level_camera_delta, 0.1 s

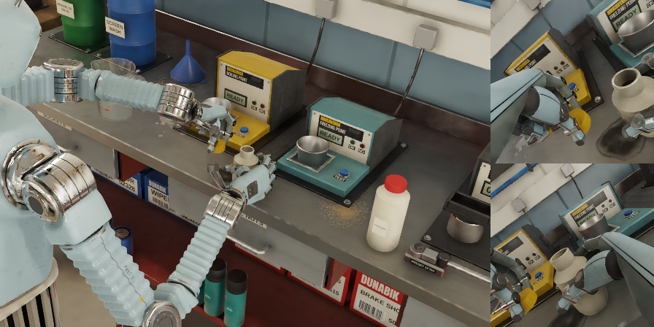R 42 898 1296, -51 29 81, 84 0 54, 55, tips 17 56 129, 25 127 128, 7 129 128, -11 131 122, -28 126 106. L -21 872 1353, 0 100 0, -46 0 -89, 36, tips 16 -63 127, 26 -116 127, 7 -116 127, -10 -62 60, -22 -62 52. Camera 950, 3 57 82, 100 -6 0

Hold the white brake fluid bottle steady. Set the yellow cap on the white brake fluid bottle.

R500503500499500500485t500513499i499486499m500491499r500496500l500499500 L518456485500486501485t502484497i498512498m500512497r500499499l501499498
